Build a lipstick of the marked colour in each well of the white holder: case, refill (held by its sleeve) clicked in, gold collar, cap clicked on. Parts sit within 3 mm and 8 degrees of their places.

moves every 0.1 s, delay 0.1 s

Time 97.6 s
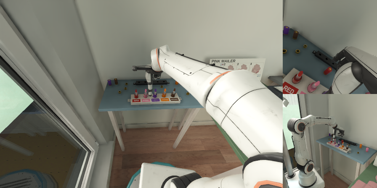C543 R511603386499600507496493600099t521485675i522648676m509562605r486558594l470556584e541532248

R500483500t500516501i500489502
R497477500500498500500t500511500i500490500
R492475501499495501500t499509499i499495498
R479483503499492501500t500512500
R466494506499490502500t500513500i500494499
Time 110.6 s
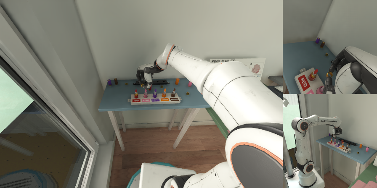C543 R502603382488599500447494585005t524547654i525584656m509562598r486558588l470557579e540532254

R507506495
R502503498
R501500500499500499500
hold
hold
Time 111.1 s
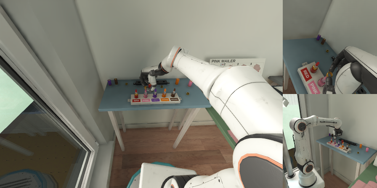C543 R506605379489599498447495584005t524547654i525584656m509562598r486558588l470557579e540532252

R501502499
R501506499499500499500
R501510500
R501513500
R501513499
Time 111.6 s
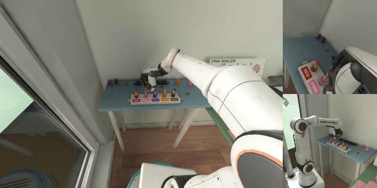C543 R506608379490599497447497585005t524547654i525584656m509562598r486558588l470557579e540532253

R501512499
R500512499
R500511500
R501511499
R501510499
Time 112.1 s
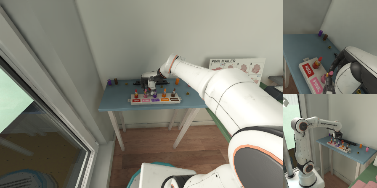C543 R506615379490599497447497584005t524547654i525584656m509562598r486558588l470557579e540532254

R500507499
R500504500
R501502500
hold
hold
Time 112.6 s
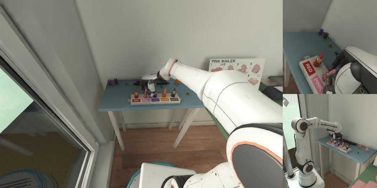C543 R506618379490599497447497585005t524547654i525584656m509562598r486558588l470557579e540532255

R501500499t500501500i500499500
Rt500499500i500499500
Ri500501500
Rt500498500i500502500
Rt500498500i500503500
Rt500497500i499504500
R500499500i499505500
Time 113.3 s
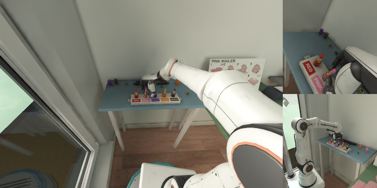C543 R506618379490599497447497584008t524544654i525587656m509562598r486558588l470557579e540532255

Rm500500503r500499502l500499502
Rm500500505r500500503l500500502
R501498499m500500505r500500503l500500502
R501491499r500500503l500500502
R500482499t500499501m499500502l500500502
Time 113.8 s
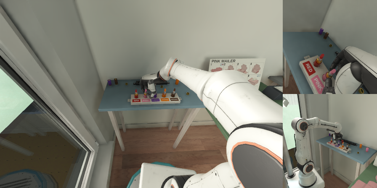C543 R506618379490599497447497584013t524542654i524591656m509561603r486558591l469557582e540532254

R500473499r500499502
R499469501l501499502
R494475507500501500500
R486486515m500501501
R477497525500501500500r499500501
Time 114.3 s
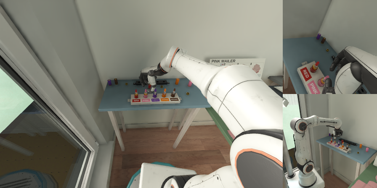C543 R505605380490599498447496585014t524541655i525591656m508561605r486557593l470555584e540532254

R471505532500502501500
R468511534501503501500
R468513534
R467514535501502501500
R468515535501503501500
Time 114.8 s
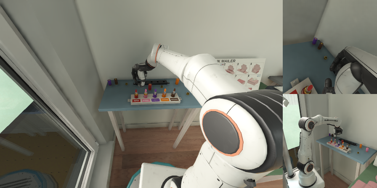C543 R488609399490599497450497587014t524541655i524592656m509562605r486557594l470555585e535535276

R468516535502503501500
R469515534
R471518531502502501500
R475519526502502501500
R484517517
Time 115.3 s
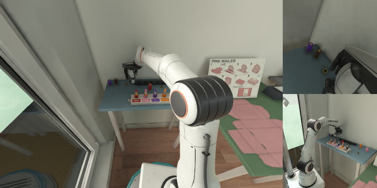C543 R473617416490599497453497588014t524541655i524592656m509562605r486557594l470555585e528542291

R492513509502501501500
R497507503
hold
hold
hold
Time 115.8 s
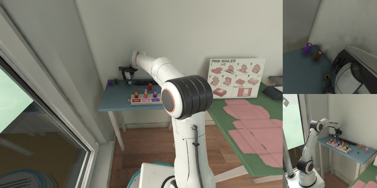C543 R468624421489599499455496589014t524541655i524592656m509562605r486557594l470555585e526545297

R502503500
R502507500
R501510499
R501509499t500503500i500497500
R501507499t500505500i500495500
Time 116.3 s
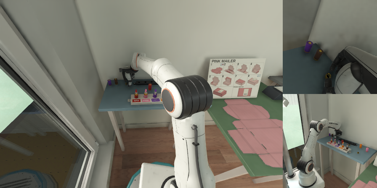C543 R468627421489599499455496589014t524541655i524592656m509562605r486557594l470555585e525546297

R501505499
Rt500503500i501495500
R500501499t500502500i501495500
Rt500502500i501495500
Rt500498500i500499499r500501500
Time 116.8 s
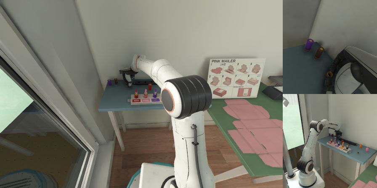C543 R468629422489599499455496589006t524547655i526585657m509562605r486557594l470555585e525546298

Rt501499499m500500497r500501497l500500498
Rt500501500i500497499m500500495r500500496l501500496
R501499498r500500496
R503491497m500500496r500501496l501501497
R507483494i500498499l500501498
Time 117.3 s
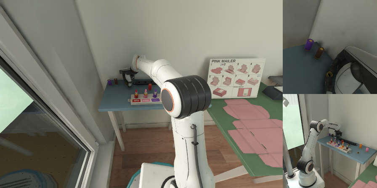C543 R468629421489599499455496589006t524546654i525584657m509562601r486557590l470556581e525546297

R518475486500499500500m500500498r500501498l500501498
R529472478500498500500
R537474472500498500500
R541478469500498500500
R541481468499498500500
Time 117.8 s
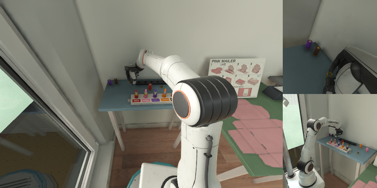C543 R479618413489599500453495588006t524546655i525584657m509562598r486558587l469557579e531539287

R542482468499498500500
R542483468499497500500
R542483468
R543482467499498499500
R543483467498498499500
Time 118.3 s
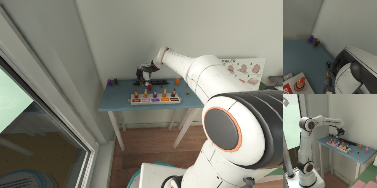C543 R501609396488599500450494586006t524546655i525584657m509562598r486558587l469557579e538534267

R542486469498497499500
R538492472t501503499
R526500480
R516506487
R508505494
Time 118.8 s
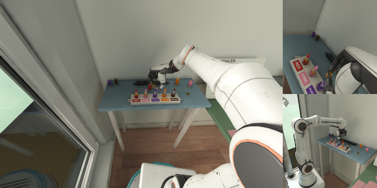C543 R521604380488599499447494585006t525546655i525584657m509562598r486558587l469557579e539532253

hold
hold
hold
R501503500499500499500
R501507500498500498500
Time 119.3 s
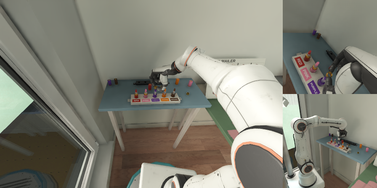C543 R523605379489599498447496585006t525546655i525584657m509562598r486558587l469557579e540532253

R501511500
R500513500
R500513499
R501512499
R501511499
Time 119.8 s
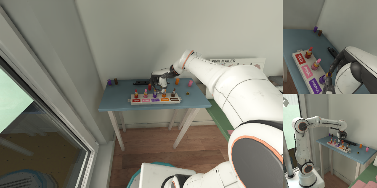C543 R523612380491599496447498585005t525546655i525584657m509562598r486558587l469557579e540532255

R501511499
R500511499
R500510500
R500508500
R500505499
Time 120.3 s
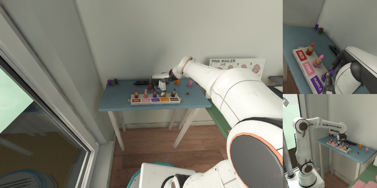C543 R523618380491599496447498585005t525546655i525584657m509562598r486558587l469557579e540532256

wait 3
Rt500501500i500499500
R501500500t500499500i500499500
Ri500501500
Rt500498500i500502500
R500500499t500498500i499503500
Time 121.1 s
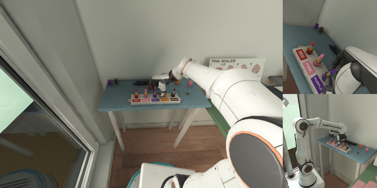C543 R523618380491599496447498585006t525545654i525584656m509562598r486558587l469557579e540532256

Rt500497500i499504500
Ri499505500
Ri499505500m500500501r500500501l500500501
Rm500500503r500500503l500500502
R501498499i500501500m500500503l501498504
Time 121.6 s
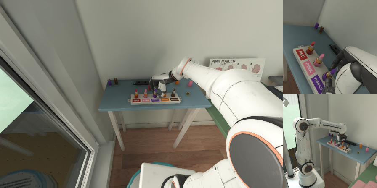C543 R523618380491599496447498585013t524542654i524591656m509562599r486558588l469557579e540532256

R501490499m500500503r500500503
R500481500500499500500m500500503r500500503l500500502
R500474500500496500500m500500503r500500503l500500502
R502472502500491500500m500500503
R505477508500487501500
